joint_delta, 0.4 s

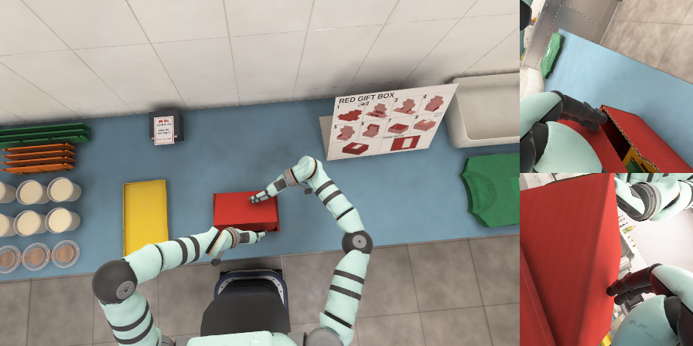R joints 87 48 -78 60 -43 92 38, 565 -80 897, -5 60 -80, -49 69 54, 81, tips 13 -10 103, 18 89 104, 3 90 105. L joints 146 39 -130 121 -26 0 126, 427 -30 916, 26 -2 -97, 7 100 -1, 81, tips 14 11 103, 18 -89 104, 5 -90 105. Torso joints 167. Base. Camera 405 -71 1990, 21 0 -98, -4 -100 0

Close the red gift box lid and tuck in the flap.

R500500500500500500500500t500500500i501497500m500500500 L492501501488497508493500t498500500i500500500m498502500 B500500500
